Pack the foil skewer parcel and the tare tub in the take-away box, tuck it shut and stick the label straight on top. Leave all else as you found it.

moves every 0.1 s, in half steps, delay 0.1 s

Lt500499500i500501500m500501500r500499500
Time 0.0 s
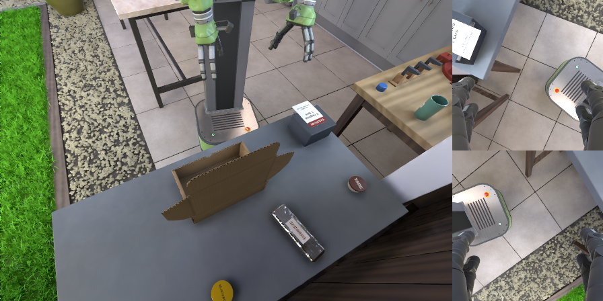C558 R493620420515599493486496401126t518426647i518574647m482574647r482426647e463585493 L566617437487595471425510565126t518574647i518426647m482426647r482574647e559597519

R491494484497500501500t500506500i500494500m500494500r500506500 Lt500494500i500506500m500506500r500494500
R478488456492502502500t500512500i500489500m500489500r500511500 Lt500488500i500512500m500512500r500488500
R469482433488504505500t500511500i500489500m500489500r500511500 Lt500489500i500512500m500512500r500488500
R462476420483504507500t500509499i500490499m500490499r500510499 Lt500491500i500511500m500511500r500489500
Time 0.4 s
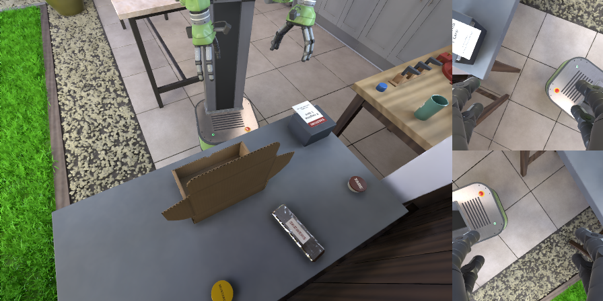C558 R490619414514598490485492402114t518435647i518565647m482565647r482435647e464585491 L566617437487595471425510565114t518565647i518435647m482435647r482565647e559597519

R457474417478506506500t500506500i500489500m500489500r500511500 Lt500494500i500511500m500511500r500489500
R453472419477506508500t500505500i500489500m500489500r500511500 Lt500495500i500511500m500511500r500489500
R448470424476506510500t500505500i500488500m500488500r500512500 Lt500495500i500511500m500511500r500489500
R445468426475508509500t500507500i500490500m500490500r500510500 Lt500493500i500504500m500504500r500496500
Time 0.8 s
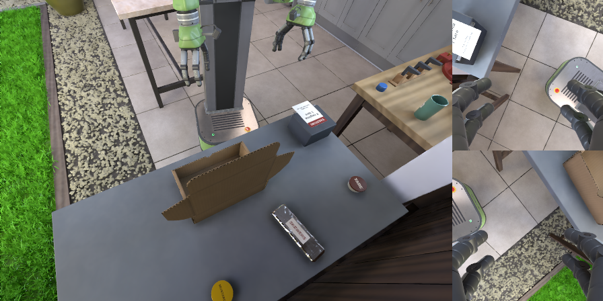C558 R480613395509596475482477404093t518443647i518552647m482552647r482448647e466586480 L566617437487595471425510565092t518556647i518449647m482449647r482551647e559597519

R440466431475510509500t500508500i500496500m500496500r500504500e498502470 Lt500492500i500504500m500504500r500496500
R435464435477510508500t500508500i500497500m500497500r500503500e496496470 Lt500491500i500504500m500504500r500496500
R431462442483512507500t500499500i500495500m500495500r500505500 Lt500501500i500506500m500506500r500494500
R428460449488514505500t500509500i500478497m500478497r500522497 Lt500490499i500522497m500522497r500478497
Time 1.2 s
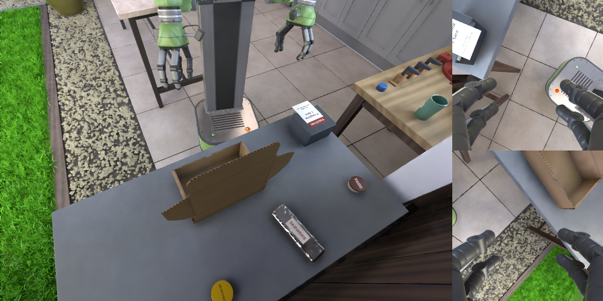C558 R468607381502592461478462410078t518452647i518546647m482546647r482454647e466586473 L566617437487595471425510565078t518548647i518453647m482453647r482547647e559597519

R433464456494512503500t500502500i500500499m500500499r500501500 Lt500498500i500501500m500501500r500499500
R445470467499512502500t500508500i500496500m500496500r500504500 Lt500501500i500497500m500497500r500503500
R467480482502508501500t500499500i500511501m500511501r500489501 Lt500502500i500490501m500490501r500510501
R487490495502504501500
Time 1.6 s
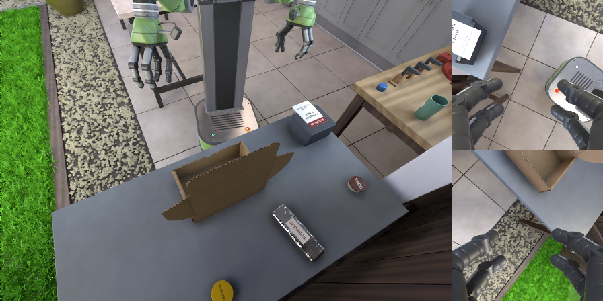C558 R453599370496590458470458414064t518458647i518537646m482537646r482463646e463583463 L566617437487595472425510565070t518546647i518459647m482459647r482541647e559597519

Rt500498500 L500498504
Lt500499500
hold
hold
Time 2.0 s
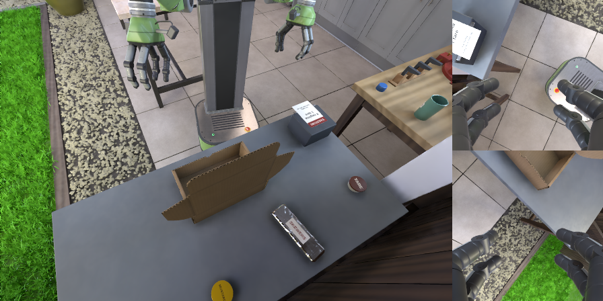C558 R452598370495591458469459414072t518456647i518544647m482544647r482457647e463582461 L566617437487595471425510565072t518544647i518457647m482457647r482543647e559597519

hold
B505497501
B514493503
B523488505
B531484506
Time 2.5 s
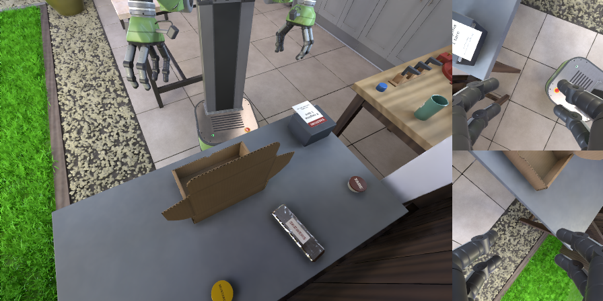C558 R452598368495590457470458414072t518456647i518544647m482544647r482456647e462582458 L566617435487595471425510565072t518544647i518457647m482457647r482544647e558597516

B539481508
L498502492 B546478510
B551475511
B555472511
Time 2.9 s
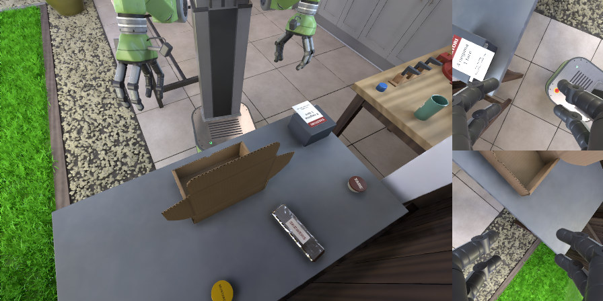C558 R451598348496591458472459414072t518456647i518544647m482544647r482456647e459582439 L563617418488595471423510563072t518544647i518457647m482457647r482544647e553597500

B557472511
B558471512
B557472512
B555473511
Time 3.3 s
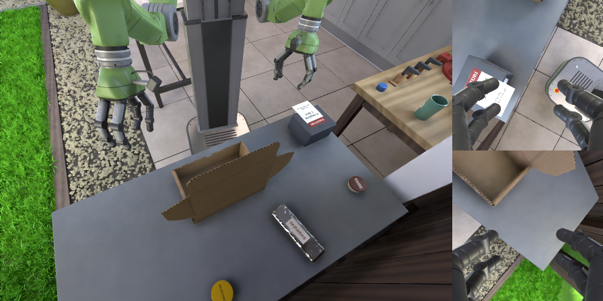C558 R450598319498591458475459413072t518456647i518544647m482544647r482456647e454582411 L559617393489595471421510560072t518544647i518457647m482457647r482544647e547597475

B551475510
B546477510
B540480509
B533483507
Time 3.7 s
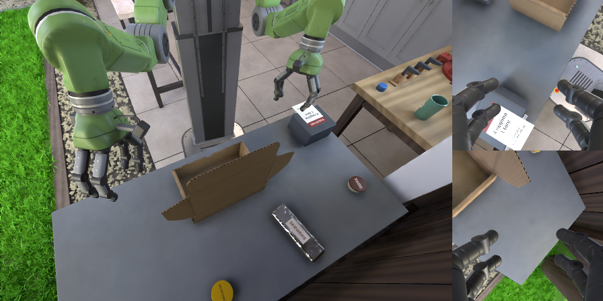C558 R450599292499591458477459412072t518456647i518544647m482544647r482456647e452582385 L557617370490595471419510558072t518544647i518457647m482457647r482544647e542597452

B525487505
B516492503
hold
hold
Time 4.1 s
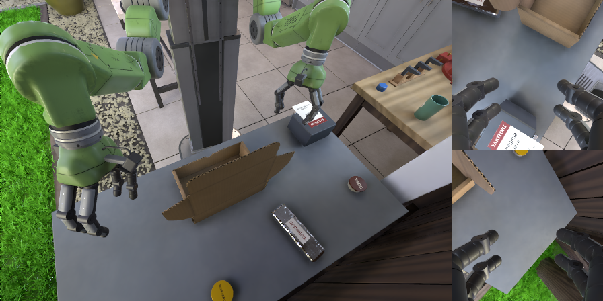C558 R450599279500591458479459411072t518456647i518544647m482544647r482456647e450582372 L555617358491595471418510557072t518544647i518456647m482456647r482544647e539597440

hold
hold
hold
hold
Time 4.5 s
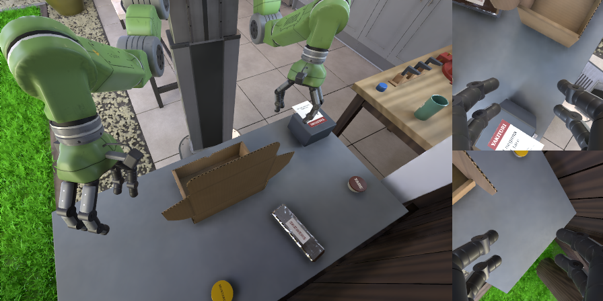C558 R450598281500591457479458412072t518456647i518544647m482544647r482456647e450582372 L556617360491595470418510556072t518544647i518456647m482456647r482544647e539597440

hold
hold
hold
hold
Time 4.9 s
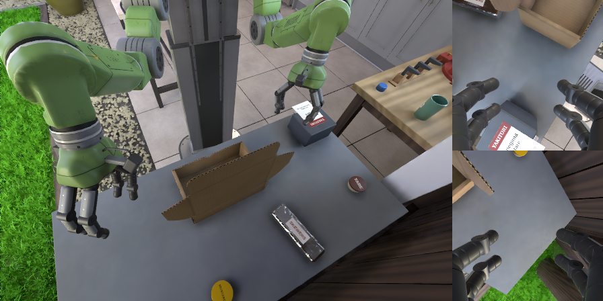C558 R450599279500591458479459411072t518456647i518544647m482544647r482456647e450582371 L556617358491595470418510557072t518544647i518456647m482456647r482544647e539597439

L505502471495514493500
L511506433493528485500
L520504410489540478500
L524500402487548474500
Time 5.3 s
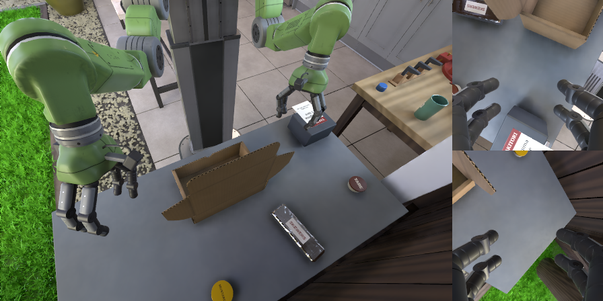C558 R450598280500591458479459411072t518456647i518544647m482544647r482456647e450582371 L557618352493595469425516564072t518544647i518456647m482456647r482544647e542599434

L525498400488552473500
L527498401490552472500
L527500401493554471500
L523502401496556470500
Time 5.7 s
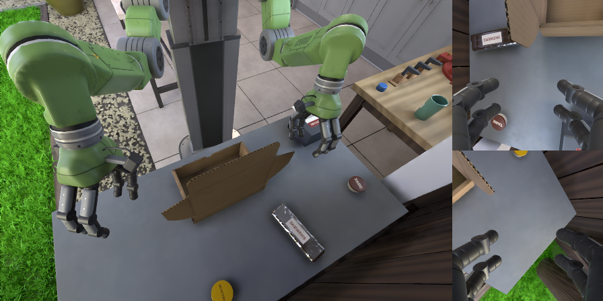C558 R450598279500591458479459411072t518456647i518544647m482544647r482456647e450582371 L563618330498593464459532585072t518544647i518456647m482456647r482544647e547599417

L518508400500556470500
L514516400504558472500
L505524407505560473500
L496534416509560475500
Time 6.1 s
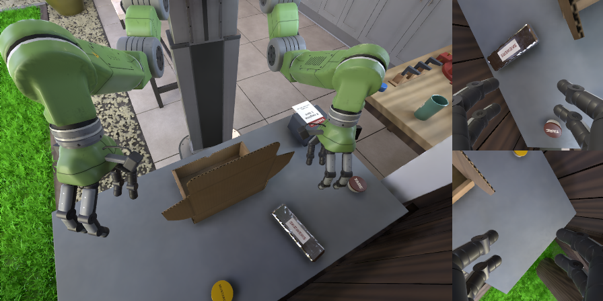C558 R450598280500591458479459411072t518456647i518544647m482544647r482456647e450582372 L567621307502594465505535594072t518544647i518456647m482456647r482544647e551595398

L482546429512562479500
L469556440514562483500
L459568455518560485500
L449574468518558487500
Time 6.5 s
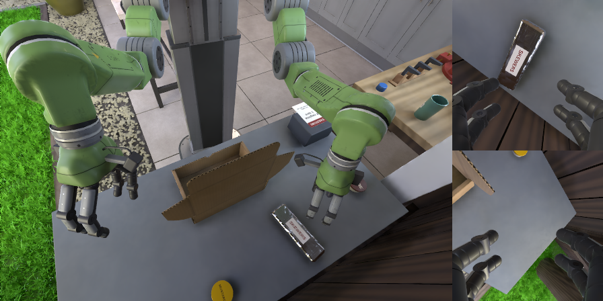C558 R450598279500591458479459411072t518456647i518544647m482544647r482456647e450582372 L564631291503596473551522583072t518544647i518456647m482456647r482544647e551590382

L454564484515552493500
L468548496514540496500
L485526503508522498500
hold
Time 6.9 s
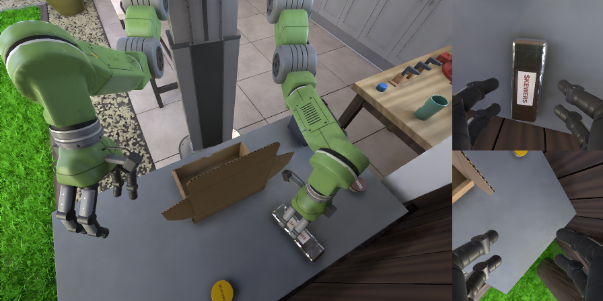C558 R450599279500591458479459411072t518456647i518544647m482544647r482456647e450582372 L554645286502599486580507560072t518544647i518456647m482456647r482544647e548586373

hold
hold
L499498502
hold
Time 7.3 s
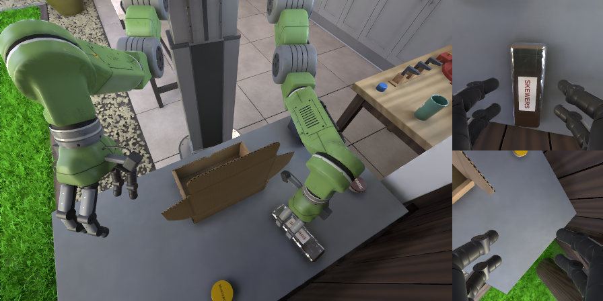C558 R450598280500591458479459411072t518456647i518544647m482544647r482456647e450582372 L554646287501599487581507558072t518544647i518456647m482456647r482544647e548585372

hold
hold
hold
R501498503 L500518500t500499500i500502500m500502500r500498500
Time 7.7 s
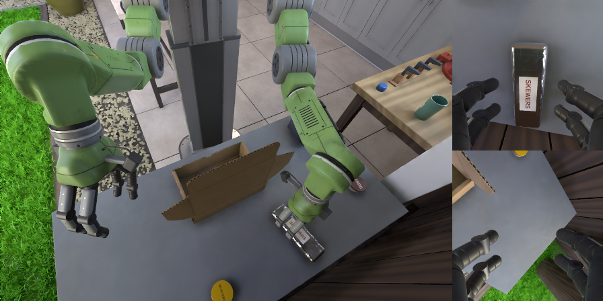C558 R450598279500591458479459411072t518456647i518544647m482544647r482456647e450582372 L554646286501599487581507558072t518544647i518456647m482456647r482544647e548585372

L499538497t500494499i500509499m500509499r500491499
L499542497t500498500i500502500m500502500r500498500
L500534500t500495500i500507500m500507500r500493500
L501528503t500501500i500497500m500497500r500503500
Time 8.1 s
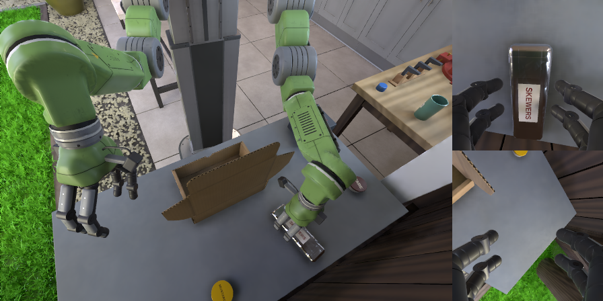C558 R450598279500591458479459411072t518456647i518544647m482544647r482456647e450582372 L553654286501599487581506558064t518541646i518461646m482461646r482539646e548586371

L501522503m500498500r500502500
L501510503
L501502503
hold
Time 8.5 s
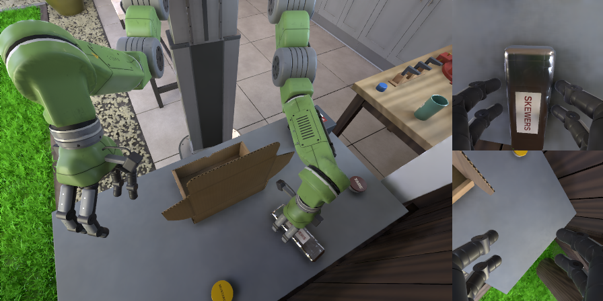C558 R450598279500591458479459411072t518456647i518544647m482544647r482456647e450582372 L553658286501599487581506558066t518541646i518459646m482460647r482540647e548586371

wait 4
L503498504
hold
hold
hold
Rt500505500i500494500m500494500r500506500 Lt500494500i500506500m500506500r500494500
Rt500511500i500489500m500489500r500511500 Lt500489500i500511500m500511500r500489500
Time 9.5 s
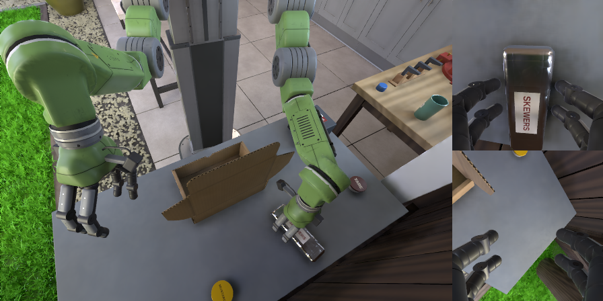C558 R450598279500591458479459411072t518456647i518544647m482544647r482456647e450582372 L554658286501599487581507558067t518541646i518459646m482460647r482540647e548586371

Rt500512500i500488500m500488500r500512500 Lt500488500i500512500m500512500r500488500
Rt500512500i500488500m500488500r500512500 Lt500498500i500503500m500503500r500497500
Rt500502500i500498500m500498500r500502500 Lt500496499i500507499m500508498r500493498
Rt500506498i500492498m500492498r500508498 Lt500492498i500513497m500515497r500486497
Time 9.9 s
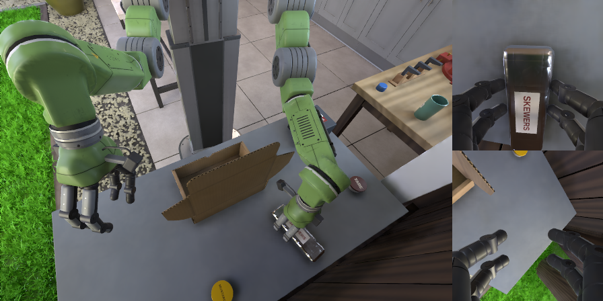C558 R450598279500591458479459411047t518469647i518532647m482532647r482468647e450582372 L554658286501599487581507558051t518533647i518466647m482466647r482533647e548586371

Rt500504500i500496500m500496500r500504500 Lt500489498i500516496m500517496r500484496
Rt500504499i500496499m500496499r500504499 Lt500490498
Rt500507498i500491498m500491498r500509498 Li500514497
Rt500501500i500500501m500500501r500501500 Lm500515497
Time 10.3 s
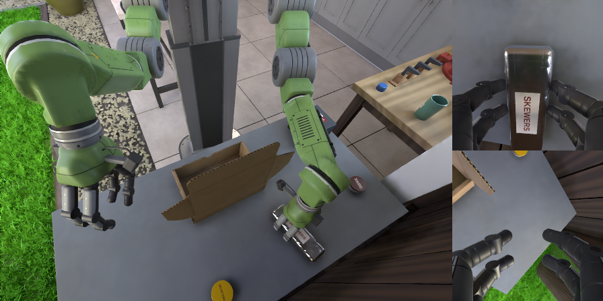C558 R450599279500591458479459411037t518474646i518527646m482527646r482474646e450582372 L554658286501599487581506558048t518532646i518468646m482468646r482532646e548586371

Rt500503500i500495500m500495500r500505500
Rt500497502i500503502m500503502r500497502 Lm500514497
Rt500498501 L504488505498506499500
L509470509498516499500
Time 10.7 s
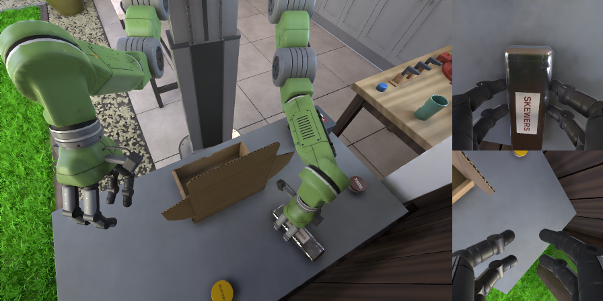C558 R450598279500591458479459411031t518476646i518523646m482523646r482477646e450582372 L554658286501599487582506557048t518532646i518469646m482469646r482532646e548586371

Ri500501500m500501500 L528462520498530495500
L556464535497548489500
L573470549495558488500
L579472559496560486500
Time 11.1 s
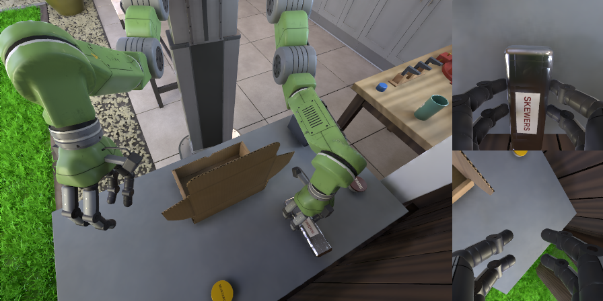C558 R450599279500591458479459411034t518475647i518525647m482525647r482475647e450582372 L562651291503599484595503532047t518532646i518469646m482469646r482532646e550589377

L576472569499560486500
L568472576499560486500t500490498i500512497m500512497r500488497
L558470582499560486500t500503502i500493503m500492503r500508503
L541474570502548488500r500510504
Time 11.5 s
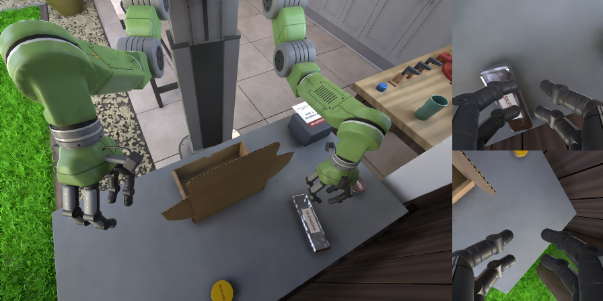C558 R450598280500591458479459411034t518475647i518525647m482525647r482475647e450582372 L576645304504598480600495493023t518522644i518482643m482483643r482517643e554593391

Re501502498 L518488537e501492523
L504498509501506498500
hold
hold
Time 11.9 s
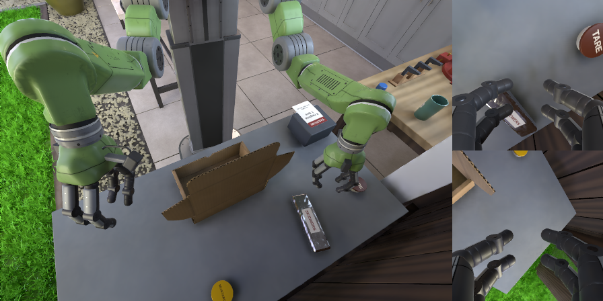C558 R450598280500591458479459411034t518475647i518525647m482525647r482475647e450582371 L581642313505598479595489471037t518526646i518474646m482473647r482526647e554593398

hold
hold
L484492487490492497500t500504500i500496500m500496500r500504500
L468486471481480497500t500510500i500490500m500490500r500510500
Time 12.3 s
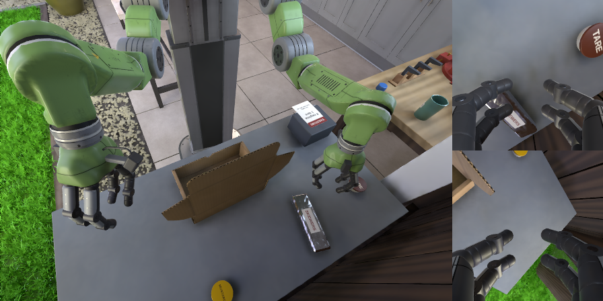C558 R450598279500591458479459411034t518475647i518525647m482525647r482475647e450582371 L581642312505598478595489473037t518527646i518473646m482473647r482527647e554593398

L455486457479468500500t500515500i500485500m500485500r500515500
L451492448485458506500t500513500i500486500m500486500r500514500
L453508445499456513500m500491500
L462526449512460520500
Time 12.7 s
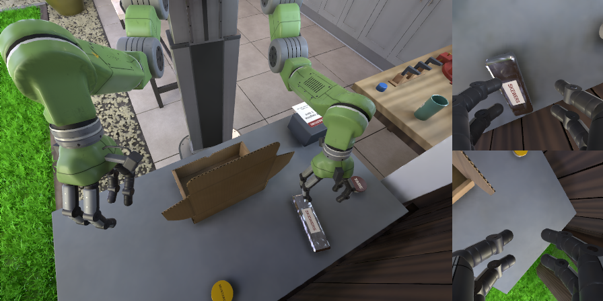C558 R450598280500591458479459411034t518475647i518525647m482525647r482475647e450582371 L572640302511595470599488500067t518542646i518459647m482458647r482541647e551595397

L475530463516468520500
L486526479515478515500
L495514493509490509500
hold
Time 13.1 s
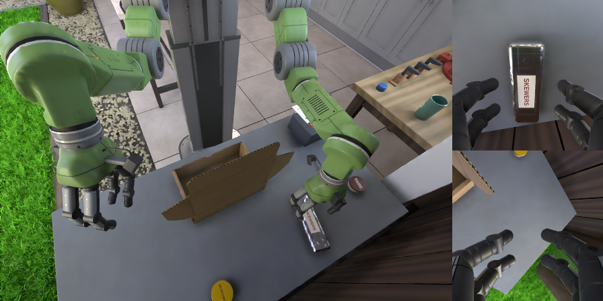C558 R450599279500591458479459411034t518475647i518525647m482525647r482475647e450582371 L567646294504598483598499520071t518544646i518456646m482456647r482544647e551590383

L500498504
hold
L499502502t500497500i500503500m500503500r500497500
L499520497500498500500t500496500i500505500m500505500r500495500
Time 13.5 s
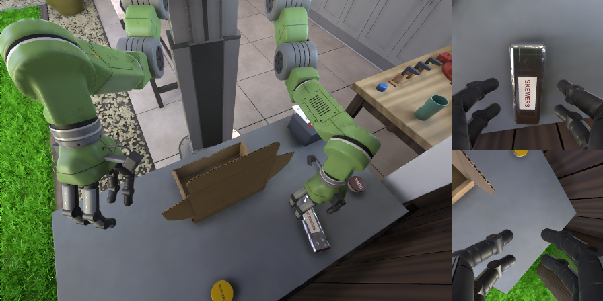C558 R450598280500591458479459411034t518475647i518525647m482525647r482475647e450582372 L566646295503598483598500520071t518544646i518456646m482456647r482544647e552589382

L501538494500496500500t500498500i500502500m500502500r500498500
L500540496t500496500i500505500m500505500r500495500
L500534500t500501500i500499500m500499500r500501500
L501530503t500501500i500499500m500499500r500501500
